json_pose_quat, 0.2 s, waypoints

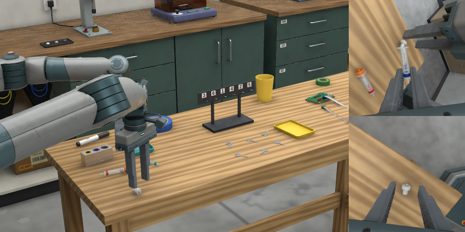R 687 -2 52, 0 0 -100, -91 -41 0, 46. L 683 114 118, -32 -60 -73, -34 -65 68, 14. Camera 61 -1370 857, 45 81 -38, 87 -49 -4
{"right": {"position": [0.687, -0.002, 0.052], "rotation": [0.001, 0.838, -0.545, 0.001], "gripper": 0.046}, "left": {"position": [0.683, 0.114, 0.118], "rotation": [0.355, 0.903, -0.224, -0.089], "gripper": 0.014}}

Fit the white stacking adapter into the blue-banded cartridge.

{"right": {"position": [0.687, -0.002, 0.038], "rotation": [-0.001, 0.839, -0.545, -0.002], "gripper": 0.037}, "left": {"gripper": 0.000}}
